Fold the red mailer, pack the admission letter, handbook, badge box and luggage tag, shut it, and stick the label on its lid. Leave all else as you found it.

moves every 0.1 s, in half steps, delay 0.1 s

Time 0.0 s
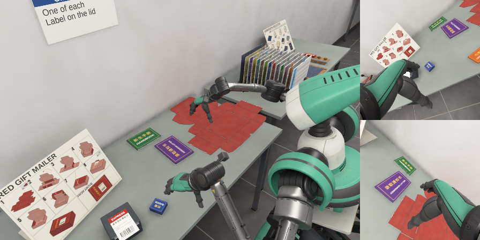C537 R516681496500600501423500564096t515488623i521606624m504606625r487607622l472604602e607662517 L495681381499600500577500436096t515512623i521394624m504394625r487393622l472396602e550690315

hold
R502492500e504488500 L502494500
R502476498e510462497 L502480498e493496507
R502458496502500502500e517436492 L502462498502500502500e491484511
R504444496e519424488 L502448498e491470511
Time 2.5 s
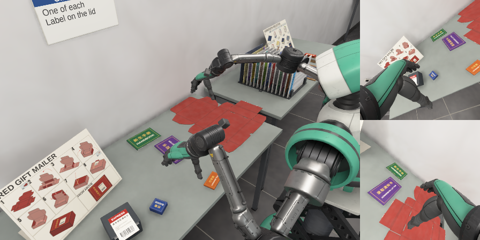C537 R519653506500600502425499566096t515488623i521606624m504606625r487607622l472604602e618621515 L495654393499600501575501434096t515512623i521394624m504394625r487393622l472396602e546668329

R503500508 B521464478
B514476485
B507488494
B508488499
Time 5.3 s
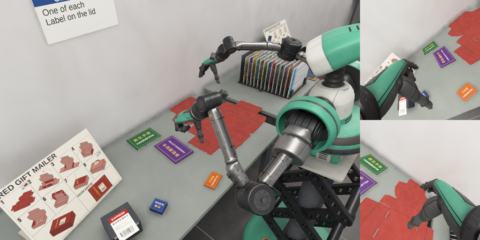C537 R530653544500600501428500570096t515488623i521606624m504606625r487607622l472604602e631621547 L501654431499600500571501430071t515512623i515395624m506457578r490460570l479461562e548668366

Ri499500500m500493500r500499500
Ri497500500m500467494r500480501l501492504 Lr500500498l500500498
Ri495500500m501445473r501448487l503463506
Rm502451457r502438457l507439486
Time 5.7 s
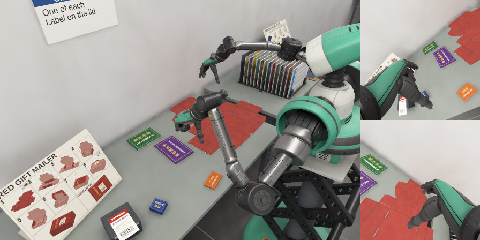C537 R530653543500600501428500570091t515488623i519606624m504582622r488592623l473598605e631621547 L501654431499600500571501430072t515512623i515395624m506456574r490460566l478461560e548668366

Ri497500500m502475462r502461448l506449460
Rm501493480r501488463l504476457
Rm500498493r501499488l500497472
Rm500499495r500500498l500500492
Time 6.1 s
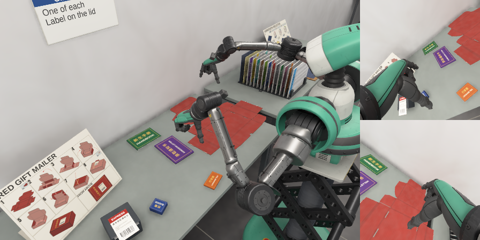C537 R530653543500600501428499570072t515488623i515605624m506544579r490540569l479538567e631621547 L501654431499600500571501430072t515512623i515395624m506456574r490460567l478461560e548668366

Rr500500498l501500498
R500500498498500502500l501500498
R497502492494502503500l500500498
R493504485487504507500r500500498
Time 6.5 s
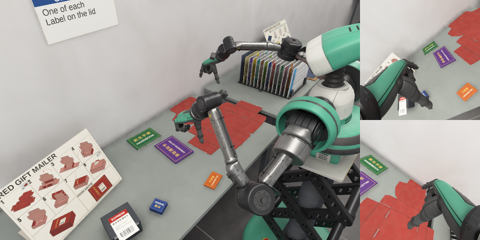C537 R530653543499600500429500570071t515488623i515605624m506543575r490540567l479539561e631621548 L501654431499600500571501430072t515512623i515395624m506456574r490460567l478461560e548668366

R488506475479504510500l500500499e502502502
R487506469470506515500e505502507
R484504460464510519500e509506509
R483504452456514520500e507510509
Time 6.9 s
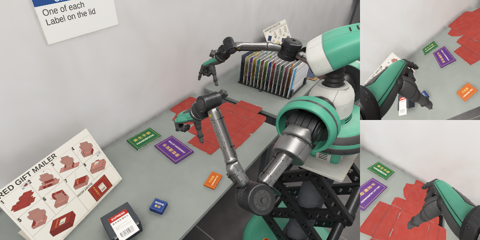C537 R527654537491598484431506572071t515488623i515605624m506543575r490540566l479539560e631622548 L501654431499600500571501430072t515512623i515395624m506456574r490460567l478461560e548668366

R479496446446516521500e507510509
R480490440436520522500e511510511
R480484436428522521500e515514513
R480470434420526520500e515514513
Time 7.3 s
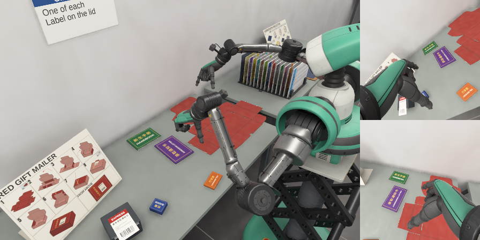C537 R523653524473582449438526575071t515488623i515605624m506543575r490540566l479539559e633624550 L501654431499600500571501430072t515512623i515395624m506456574r490460567l478461560e548668366

R482460438410532517500e515516513
R483448444400534512500e517518514
R486436456391536508500e523522516
R489430471383538503500e521524516
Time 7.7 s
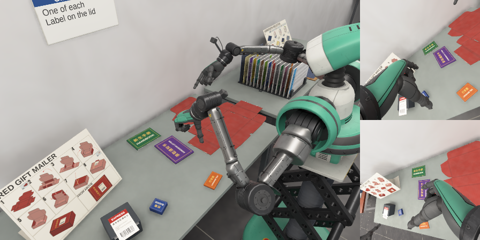C537 R518643510451533420449564558071t515488623i515605624m506543575r490540566l479539559e636627553 L501654431499600500571501430072t515512623i515395624m506456574r490460567l478461560e548667366

R491424491376540496500e525522516
R493420509368540491500e523522514
R495428530361538487500e525526514
R499434552355538484500e525526514
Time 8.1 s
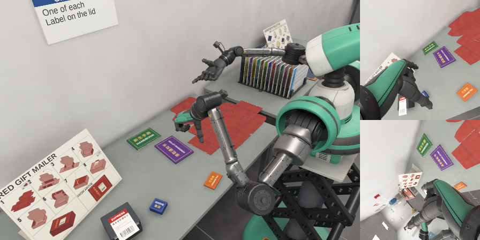C537 R515625509428468438462592497071t515488623i515605624m506543575r490540566l479539559e641631556 L500654431499600500571501430072t515512623i515395624m506456574r490460567l478461560e548668366

R501450570351534480500e529526515
R506468587347532477500
R508490599344530477500
R514510604341530479500
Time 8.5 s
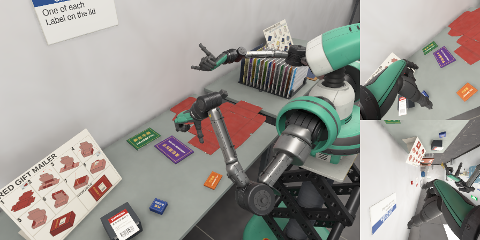C537 R514615527413451508464552423071t515488623i515605624m506543575r490540566l479539559e647635559 L501654431499600500571501430072t515512623i515395624m506456574r490460567l478461560e548668366

R520532604341530481500e529530511
R526552601343530485500e529526509
R531570593345532487500e531524509
R538584582348536489500e531522507
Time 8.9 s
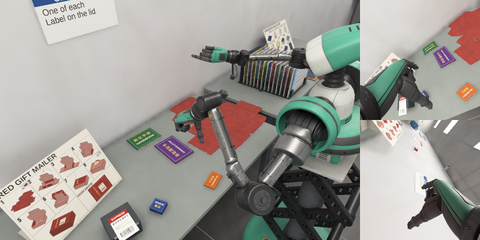C537 R519624550417505556447462424071t515488623i515605624m506543575r490540566l479539559e653640561 L501654431499600500571501430072t515512623i515395624m506456574r490460567l478461560e548668366

R545600571354540490500e531522507
R554606562360546492500e532518505
R563616552366554491500e530518505
R572624543372564490500e526518503
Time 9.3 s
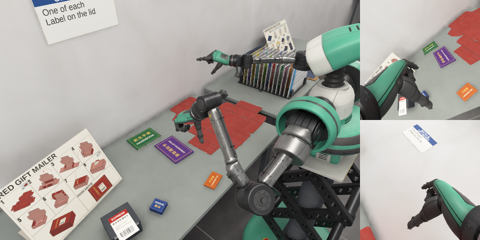C537 R529647564434564539432427508071t515488623i515605624m506543575r490540566l479539559e659644562 L501654431499600500571501430072t515512623i515395624m506456574r490460567l478461560e548668366

R583632532381570484500e526518503
R591626517393572482500e526514503
R598618503406572479500e524510502
R601606492418572476500e522512500
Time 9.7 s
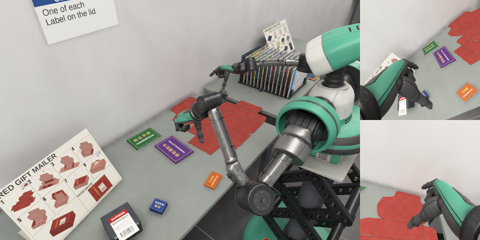C537 R547674568452588501451473583071t515488623i515605624m506543575r490540566l479539559e666648563 L501654431499600500571501430072t515512623i515395624m506456574r490460567l478461560e548668366

R600592484430570473500e518510500
R599578477441566470500e516510500
R595566473449560469500e514508499
R589552470459554468500e514506499
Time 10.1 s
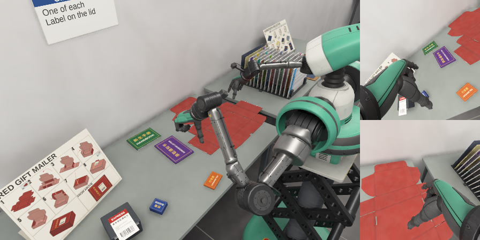C537 R567693564463590478497523597071t515488623i515605624m506543575r490540566l479539559e671651563 L501654431499600500571501430072t515512623i515395624m506456574r490460567l478461560e547668366

R583542472467546469500
R573530475475540471500
R562522478480534476500
R550514481484526480500
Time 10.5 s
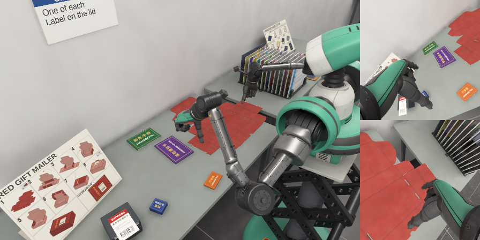C537 R584701558471590468534541585071t515488623i515605624m506543575r490540566l479539559e674652563 L501654431499600500571501430072t515512623i515395624m506456574r490460567l478461560e547668366

R540510486490518483500
R527506491493512487500
R515504493497506492500
hold
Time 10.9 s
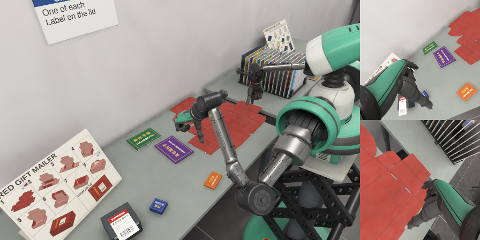C537 R592703555476591465549542576071t515488623i515605624m506543575r490540566l479539559e676653563 L501654431499600500571501430072t515512623i515395624m506456574r490460567l478461560e547668366

hold
hold
hold
L502502504500498498500
L505506513503496494500
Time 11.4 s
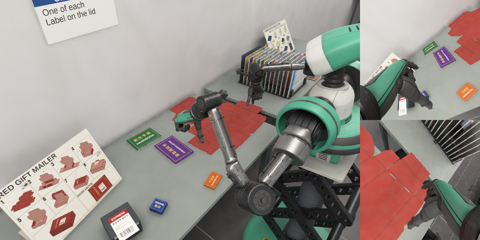C537 R592703555477591465549542576071t515488623i515605624m506543575r490540566l479539559e675654563 L501654431499600500571501430072t515512623i515395624m506456574r490460567l478461560e547668366

L506512523505494490500e495504510
L509518531505492486500e492508515
L512522537508490483500e490510519
L518524546508488479500e488510521
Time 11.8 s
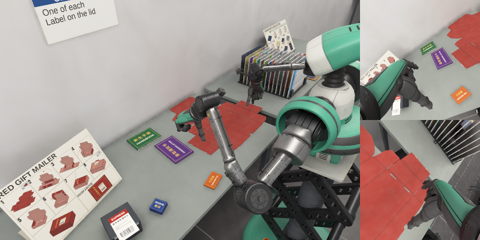C537 R592703555477591465549542576071t515488623i515605624m506543575r490540566l479539559e675653563 L502657437507600503575497434072t515512623i515395624m506456574r490460567l478461560e547668368

L521528554508486475500e486510525
L524530563507482473500e485508527
L530532567507480473500e485512531
L535532572505480470500e483508534
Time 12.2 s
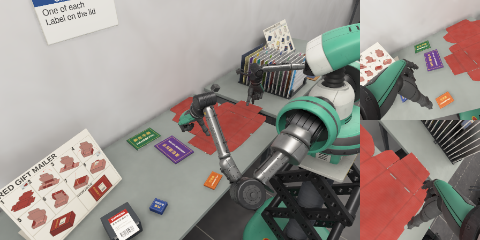C537 R592703555477591465549542576071t515488623i515605624m506543575r490540566l479539559e675653563 L507663448524597510580486442072t515512623i515395624m506456574r490460567l478461560e544670373

L541534576503478468500e480508536
L547534579501476468500
L551536579499474470500
L555536578495472471500e478500544
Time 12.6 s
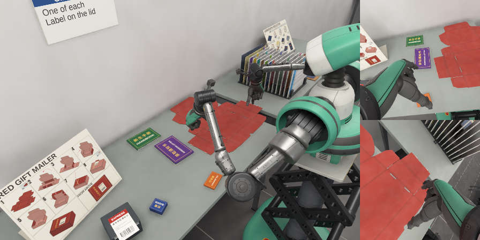C537 R592703555477591465549542576071t515488623i515605624m506543575r490540566l479539559e675653563 L517670464543589517583468455072t515512623i515395624m506456574r490460567l478461560e540671380

L557536576491470473500e476494544
L560538570488468475500e478490544
L560540564486468479500e480488544
L559540556484468482500e480486542
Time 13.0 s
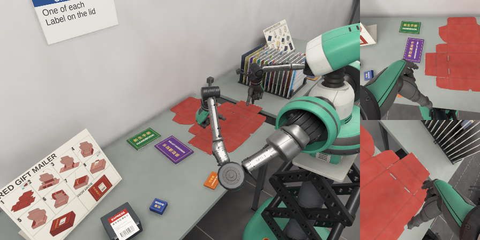C537 R592703555477591465549542576071t515488623i515605624m506543575r490540566l479539559e675653563 L529678480555581521583450476072t515512623i515395624m506456574r490460567l478461560e535670390

L556542548483466486500e480482540
L550542539481466490500e482480538
L545542531480466494500e482478538
L540542522480466498500e484476537
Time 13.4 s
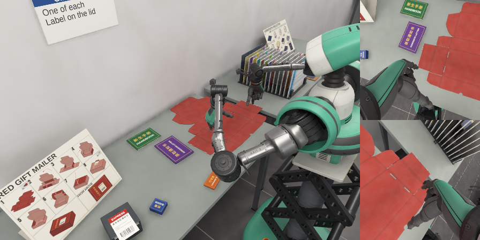C537 R592703555477591465549542576071t515488623i515605624m506543575r490540566l479539559e675653563 L540686489557579524581441503072t515512623i515395624m506456574r490460567l478461560e531667399

L535544515482468502500e487476533
L527540509483468504500e489474529
L522538502483470506500e489474527
L514534497485472509500e490476525
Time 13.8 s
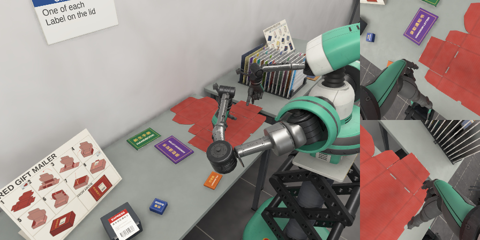C537 R592703555477591465549542576071t515488623i515605624m506543575r490540566l479539559e675653563 L547696492549583526578444529072t515512623i515395624m506456574r490460567l478461560e528662406

L509530495487476511500e492476521
L505526492489478509500e494480518
L503520492489480509500e494482516
L501518492491484507500e495486510
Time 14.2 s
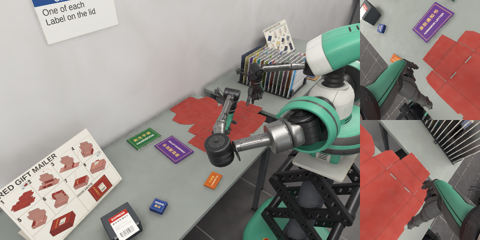C537 R592703555477591465549542576071t515488623i515605624m506543575r490540566l479539559e675653563 L548702491539588526574453547072t515512623i515395624m506456574r490460567l478461560e526657410

L499512494495490506500e497488508
L498506496498494504500e500492504
L500504496498496502500
hold
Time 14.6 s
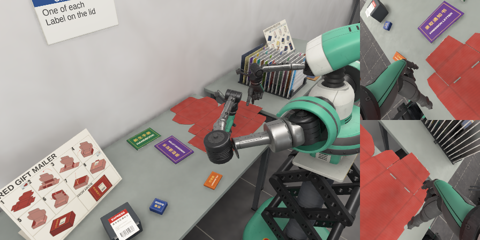C537 R592703555477591465549542576071t515488623i515605624m506543575r490540566l479539559e675653563 L548704490534590526572457554072t515512623i515395624m506456574r490460567l478461560e526655411

hold
hold
R499504490t500503501i500497501 L500502502t500497501i500503501
R498508480t500504501i500491502m500500499 L500508502t500496501i500508502r500499499
R497510474t500514503i500481504m500500497r500501498l500501498 L500510500t500486503i500519504m500500498r500499498l501499498
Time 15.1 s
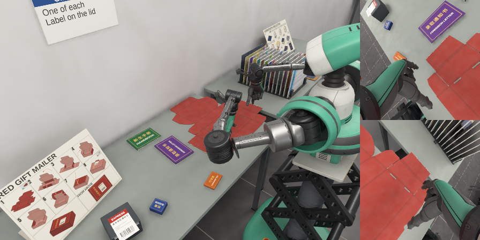C537 R592703555477591465549542576070t515488623i515605624m506543575r490540566l479539559e675653562 L548705490534590526572457555071t515512623i515395624m506456574r490460567l478461560e526655412

R497510474t500503500i500495500m500501500r500501500l500501500 L500510498t500497500i500506500m501500500r499500500l501500500
R497510474t500504500i500500499m500500501l500500501 L500510500t500496500i500500499m500500501r500500501
R496510476t500501499i500503498 L502512500t500499499i500497498m500500501r500500501l500500501
R496510476t500504500i500497500 L502510500t500496500i500502500
